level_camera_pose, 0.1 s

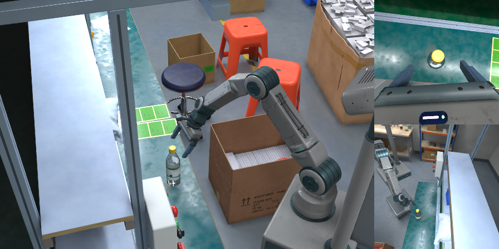R -40 1441 1524, -49 87 -12, -42 -11 90, 108. Camera 2412, 0 65 76, 100 0 0
R490860631451587488458489590108

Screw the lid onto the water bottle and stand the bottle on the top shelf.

R495866632432571484471494596108
